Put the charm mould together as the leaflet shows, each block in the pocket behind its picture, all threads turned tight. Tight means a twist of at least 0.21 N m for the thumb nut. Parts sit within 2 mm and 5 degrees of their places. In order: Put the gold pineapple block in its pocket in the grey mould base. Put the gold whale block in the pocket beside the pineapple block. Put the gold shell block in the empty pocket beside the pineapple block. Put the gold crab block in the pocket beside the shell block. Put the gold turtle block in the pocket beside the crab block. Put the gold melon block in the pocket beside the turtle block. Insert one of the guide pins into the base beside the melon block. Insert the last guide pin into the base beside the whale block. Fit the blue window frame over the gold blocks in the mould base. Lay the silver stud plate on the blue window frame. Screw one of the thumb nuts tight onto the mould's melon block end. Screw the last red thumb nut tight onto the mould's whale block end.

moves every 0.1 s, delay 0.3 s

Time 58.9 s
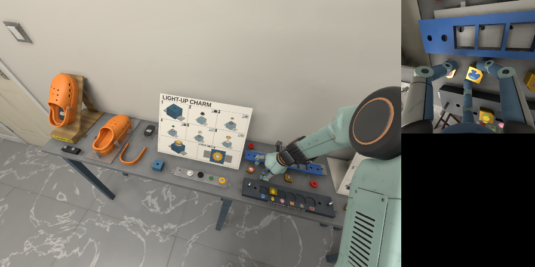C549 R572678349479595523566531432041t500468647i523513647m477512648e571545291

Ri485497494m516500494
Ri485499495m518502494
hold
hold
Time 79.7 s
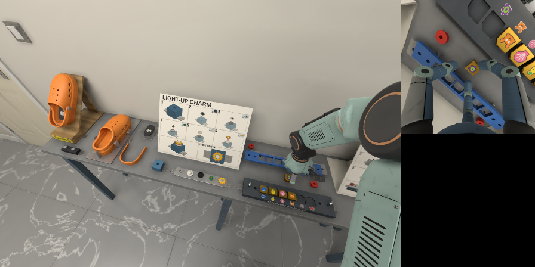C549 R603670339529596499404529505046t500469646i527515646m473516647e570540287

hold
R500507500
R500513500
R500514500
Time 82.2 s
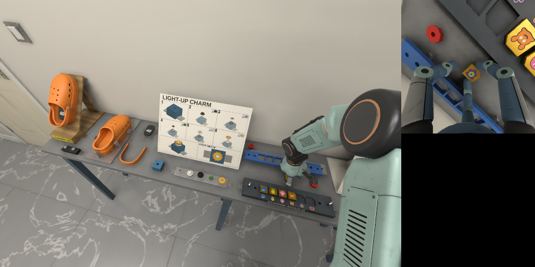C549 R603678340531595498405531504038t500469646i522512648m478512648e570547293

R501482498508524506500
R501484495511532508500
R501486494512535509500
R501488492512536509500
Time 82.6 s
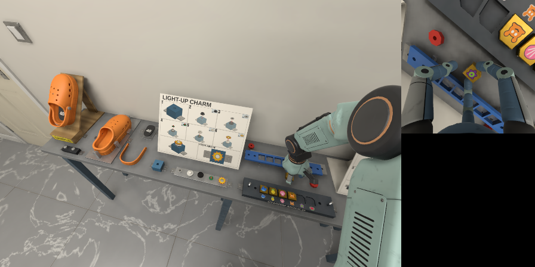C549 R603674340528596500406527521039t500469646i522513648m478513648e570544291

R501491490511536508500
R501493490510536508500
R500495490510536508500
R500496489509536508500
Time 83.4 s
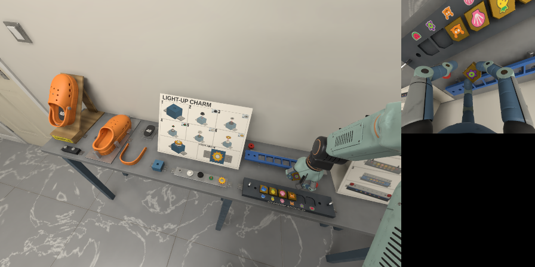C549 R603666332510599514477489597039t500469646i522513648m478513648e574534279

R501499490497536511500
R500500490496535512500
R501500489494535512500
R501500489493535512500
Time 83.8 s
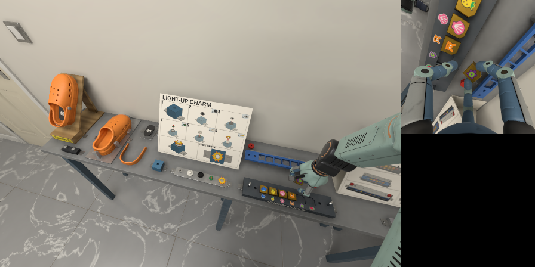C549 R603666327503599512534487593039t500469646i522513648m478513648e576532277

R501500489492535512500
R500501488491535512500
R501503487490535512500
R501504487490533511500
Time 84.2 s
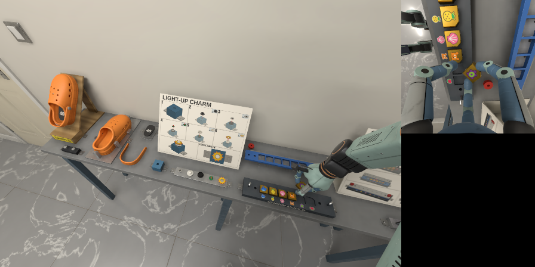C549 R602666322489599505578505562039t500469646i522513648m478513648e580533276

R500507490491527509500
R500509493493520506500
R500506497497510503500
hold
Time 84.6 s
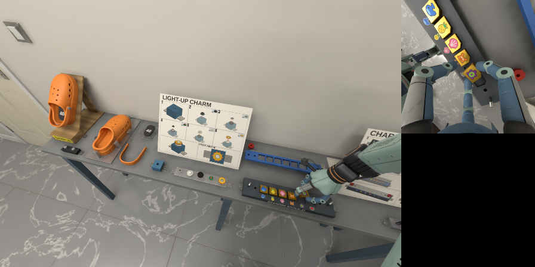C549 R602667317473596500595527513039t500469646i522513648m478513648e586537277

hold
R500500499500500500500
R501502499500503501500
R502504500500505502500
R501505500500504502500
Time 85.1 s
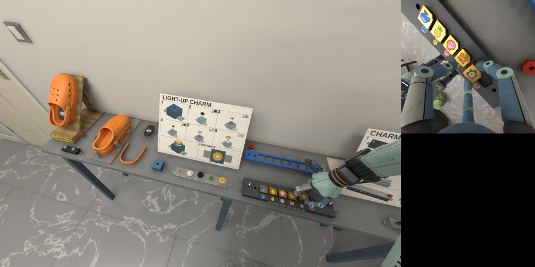C549 R602669316469595500595531499039t500469646i522513648m478513648e589539277

R500505500
R500505499
R500504500
R501504500
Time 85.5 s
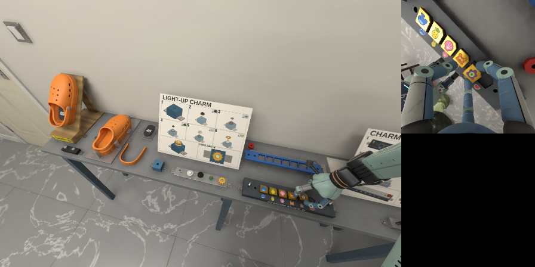C549 R602671316467594502594533494039t500469646i522513648m478513648e590540278

R501503500
R500502500
R500501500
hold
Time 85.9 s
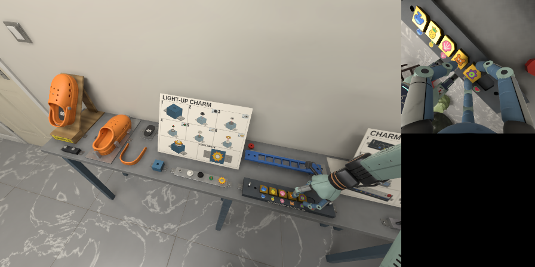C549 R602673315467594502594533494039t500469646i522513648m478513648e591542279

Ri492500498
Rm509499498
Ri496500499m504499499
Ri499500500m500499500
R500491500t500498500i502501500m498501500
R500475500t500497500i503502500m497502500
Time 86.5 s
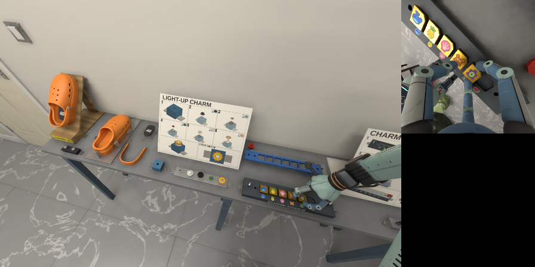C549 R603674315467594502594533494039t500469646i522513648m478513648e591542279

R508466497502506494500t500501500i505503499m495504499
R522468493505515483500t500502500
R532476490508521475500
R537486489511523472500m499501499
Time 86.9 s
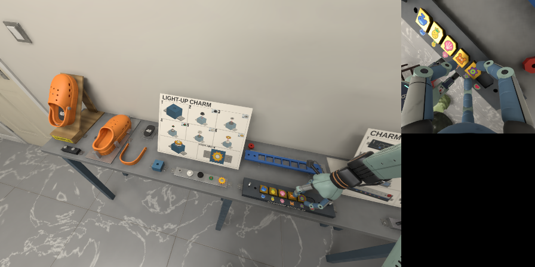C549 R603669315467594502594533494042t500467646i524513648m476513648e589539276

R542495489510526477500
R550498488508530486500
R556500487507534495500
R559501486507536501500i499500499
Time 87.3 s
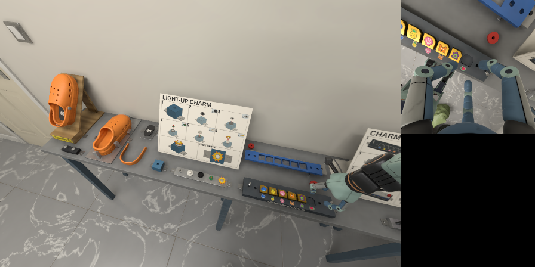C549 R616658312502598518595504469047t500469646i528516647m472516647e581526265

R559502485507538504500
R558501486507538504500m501499500
R559501486508539504500
R557501487509539504500
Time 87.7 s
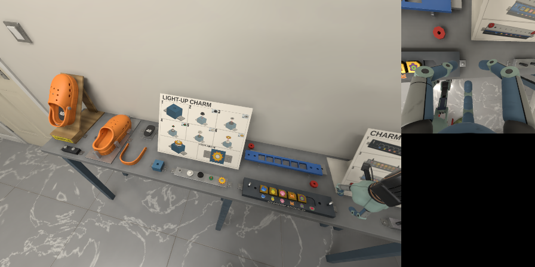C549 R643657306523595522563503422047t500469646i527516647m472516646e589528262

R556501487509538504500
R558501486510539504500
R558501486510538504500
R559501486510538504500
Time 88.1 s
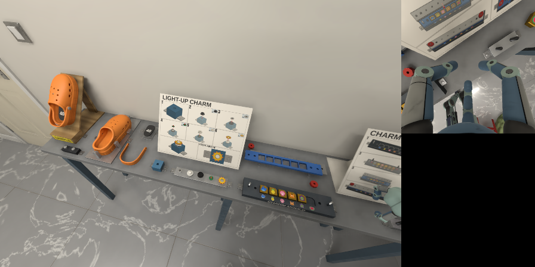C549 R666657300527594519515515402046t500469646i527516646m473515646e598533261

R559503487510536503500
R559505487510534503500
R558511487510531503500
R554519487510528501500
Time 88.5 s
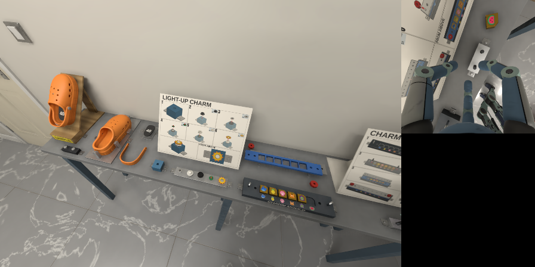C549 R692658293531594516458528414046t500469646i527516646m473515646e611543258

R543525490510523500500
R525528494507516499500
R510522498504508498500
R502511500502503498500
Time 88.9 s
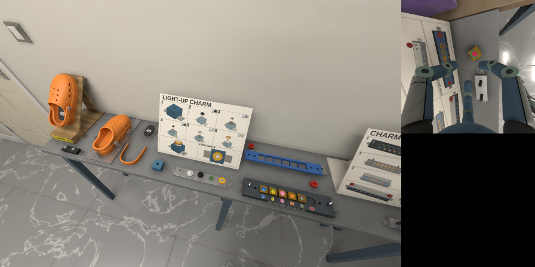C549 R717662287534593515423536448046t500469646i527516646m473515646e625559255

hold
R499500501500500500500
hold
hold
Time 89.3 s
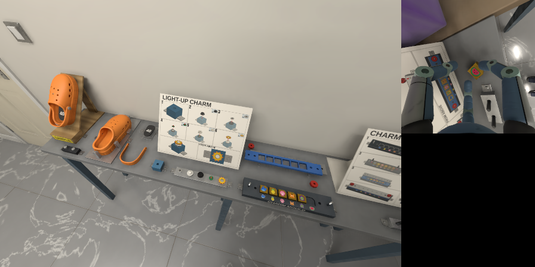C549 R724671285537591516416540464046t500469646i527516646m473515646e630568254

R499507501
R499513502
R499514502
R500511501
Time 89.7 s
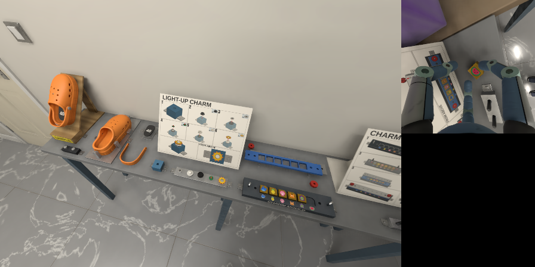C549 R724671285537591516416541464046t500469646i527516646m473515646e630568255

R500508501
R500505500
R500503500
hold
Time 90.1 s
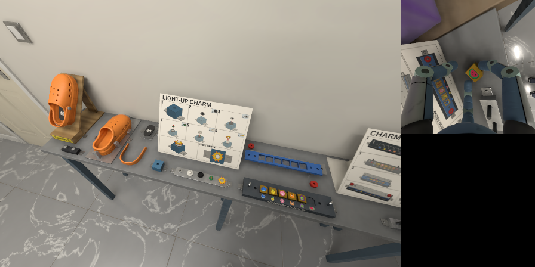C549 R724676286537591516416540464046t500469646i527516646m473515646e631571255

hold
hold
Ri497498501m504498501
hold
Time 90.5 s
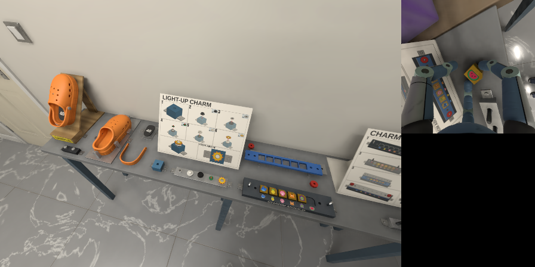C549 R724678286537591516416540464046t500469646i527516646m473515646e632572255

Ri496498501m504498500
Ri495497500m505497500
hold
Ri494496499m505497499
Ri493497498m507497498
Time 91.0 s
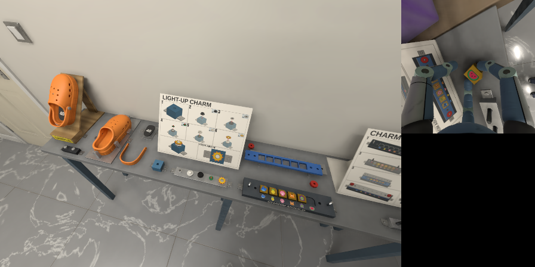C549 R724678286537591516416540464041t500469646i524514647m477513647e632572255

Ri492497497m509497497
Ri490498497
Ri490499497m510499497
Ri489500497m510500497
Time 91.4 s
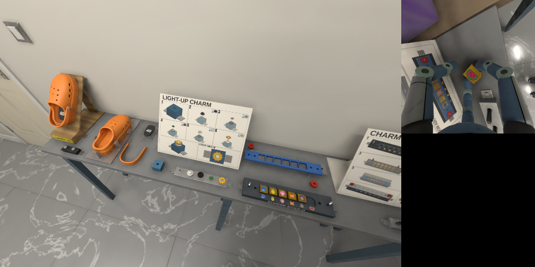C549 R724678286537591516416540464038t500469646i523511648m478511647e632572255

hold
R500497500
R500484500
R497468500500498500500
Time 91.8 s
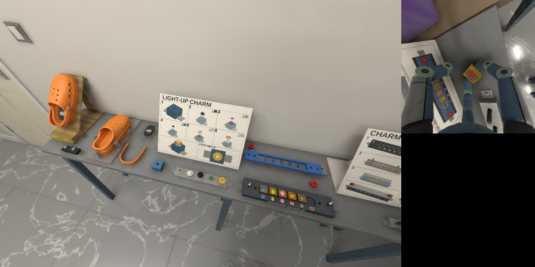C549 R724678286537591516416540464038t500469646i522512647m479512647e632572255

R485459503496490501500
R471458507491481501500
R456469510489475499500
R447481512489471497500
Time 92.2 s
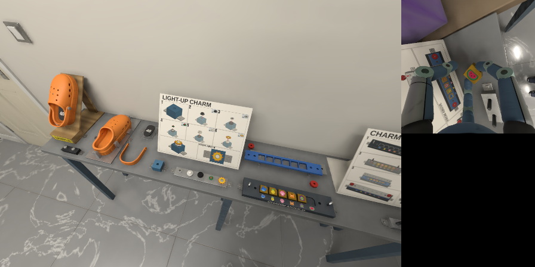C549 R721666287536592516419539457038t500469646i522512648m478512648e628563255

R442489513489467496500
R442495512489465497500
R442498513489464497500
R443499513490462496500
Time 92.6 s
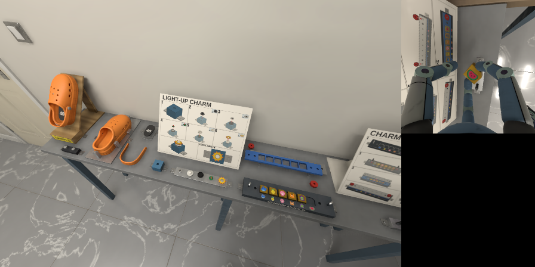C549 R703657291534593516442534426038t500469646i522512648m478512648e618549257

R444500512490462496500
R445500512490462496500
R446500512490462496500
R446500512490462496500
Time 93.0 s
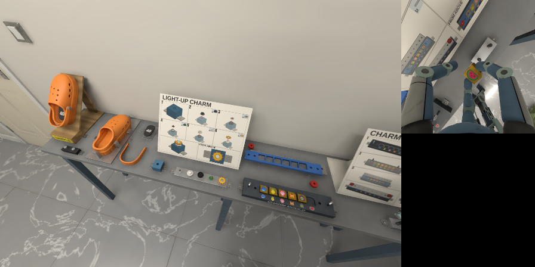C549 R677656297531593519493522403038t500469646i522512648m478512648e605537259

R445500513491462496500
R444500513492462496500
R444501512493463497500
R444503513493464500500
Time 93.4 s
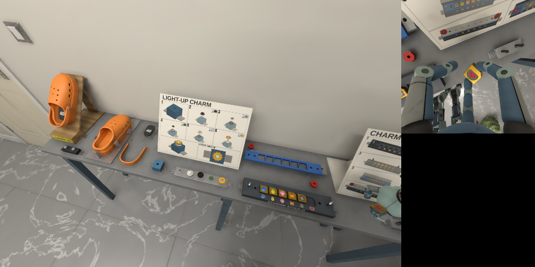C549 R650656304526594521555503417038t500469646i522512648m478512648e590528261

R452505512492469511500
R460508511491473523500
R467513511491476530500
R472518510492479532500
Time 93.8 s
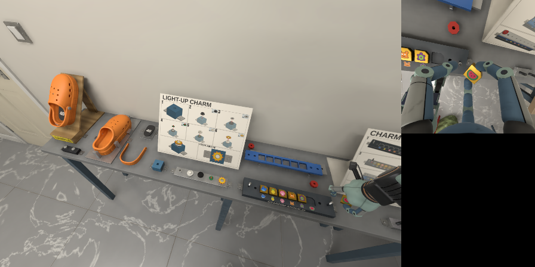C549 R629657308516596522587496451038t500469646i522512648m478512648e583525262

R481523507496484525500
R489525504499489517500
R495516501500494509500
hold
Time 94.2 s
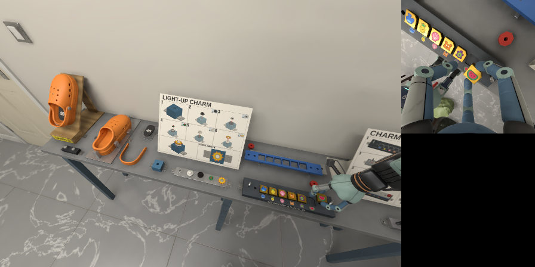C549 R613664312471595508594530482038t500469646i522512648m478512648e590534270

hold
hold
R501500500
hold
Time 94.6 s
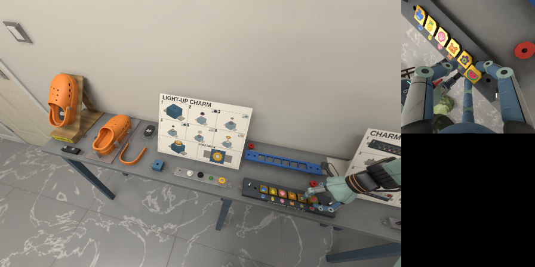C549 R611669313460591505591541490038t500469646i522512648m478512648e597543275

R501500500
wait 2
R501500500
R501502501500502500500
R502504501500504501500
R502505501501504501500
R501505501
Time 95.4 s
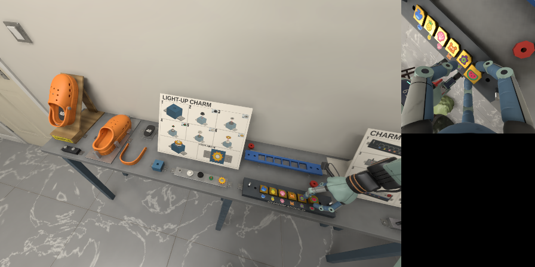C549 R611670313460591505591541489038t500469646i522512648m478512648e597543275

R500505500500501500500
R499504500
R500503500
R500503500
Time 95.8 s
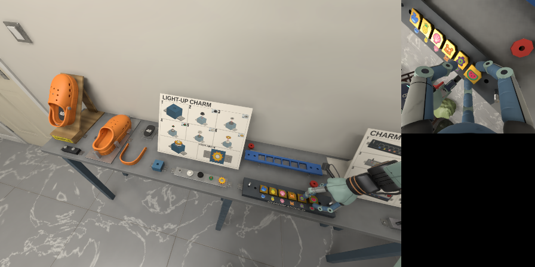C549 R612672313459591508590542486038t500469646i522512648m478512648e599545276

R500503500
hold
Ri492499498m507499498
hold
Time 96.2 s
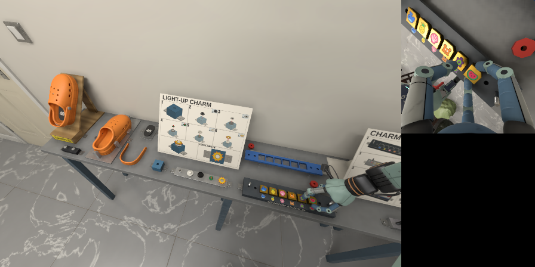C549 R612673313459591508590542485038t500469646i522512648m478512648e599545276

hold
Ri495500499m505500499
Ri499500500m501500500
Rt500498500i501501500m499501500
Rt500497500i503502500m497502500
Rt500501500
hold
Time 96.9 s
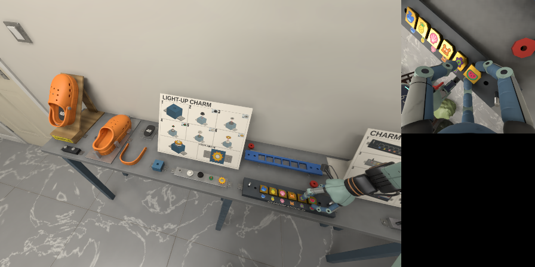C549 R612674313459591508590542485038t500469646i522512648m478512648e599546276

R500496500i502502500
R500482500m498502500
R504470499501500497500i504503500m496503500
R515467495503500486500i502502499m497502499
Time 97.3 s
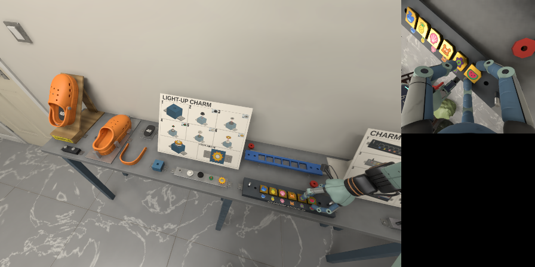C549 R612674313459591508590542485040t500469646i524512647m476512647e599546276

R525471491506500475500m498502499
R530482490508501468500
R534492489508501466500m501500500
R542496487506499470500t500499500
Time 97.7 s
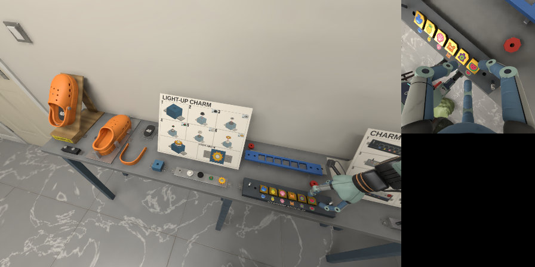C549 R617661312473596511595528486046t500470646i527515647m473515647e590532268

R548499486503498478500
R554501485500498487500
R554501485498497493500
R555501485497497495500
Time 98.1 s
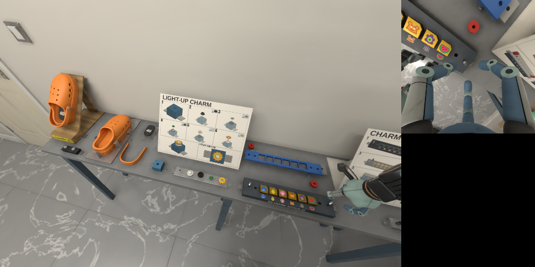C549 R632658308513597521599490487046t500470646i527516646m473515647e585526263

R556501485496497498500
R556503485494497503500
R556505486491497509500
R554510488489497516500
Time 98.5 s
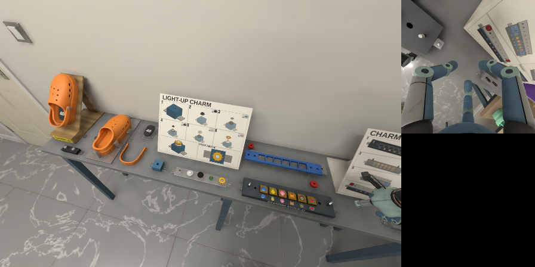C549 R656658301526595520597476491046t500469646i527516646m474515647e594530261

R549515489488498518500
R531520492491498511500
R516521496495499504500
R505512500
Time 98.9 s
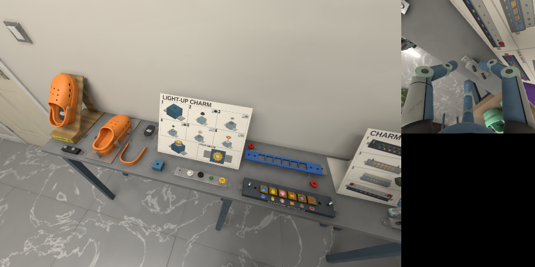C549 R680660294511599509599489498046t500469646i527516646m474515647e611544261

R501503501500500500500
hold
R500500500
hold
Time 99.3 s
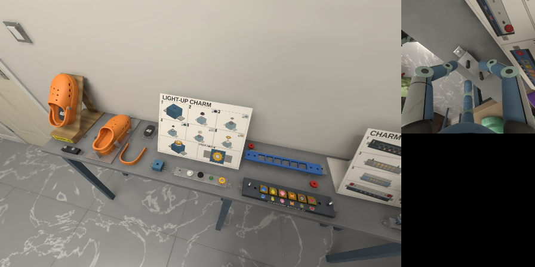C549 R688668291500600500600500500046t500469646i527516646m474515647e621558262

hold
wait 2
R499504500t500506500i494497500m506497500
R499509499t500511500i490494500m510494500
R499511499t500511500i490494500m510494500
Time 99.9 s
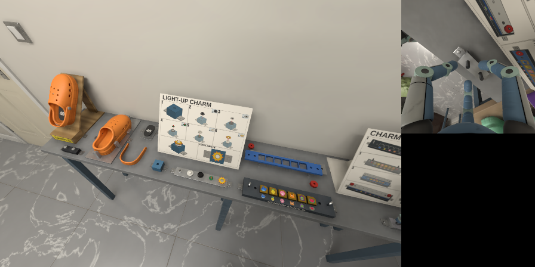C549 R688668292500600500600500500046t500469646i527516646m474515647e621558262

R500509500t500501499i498499499m502499499
R500506500t500505498i493496497m508496497
R500504500t500502500i498499499m503498499
Rt500507498i492495497m509495497
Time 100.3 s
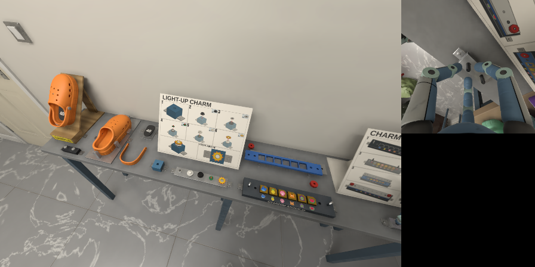C549 R688671291500600500600500500026t500479646i518511647m482510647e622560262

R500501500t500509497i488493495m511493495
Rt500501501i500500502m499501502
Rt500499501i501501501m499500501
Rt500499501i501501501m500500501
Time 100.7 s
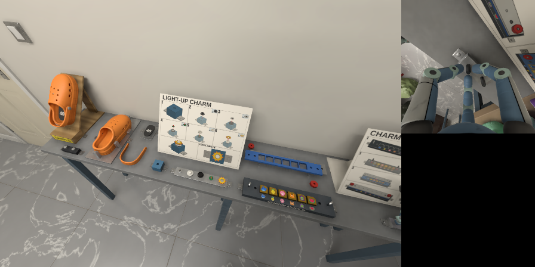C549 R688673291500600500600500500014t500483645i513508644m488507644e623561263

Rt500504499i496498498m505497498
Rt500505498i495497498m506497497
Rt500501502i500500503m500500503
Rt500499501i502501501m499501501
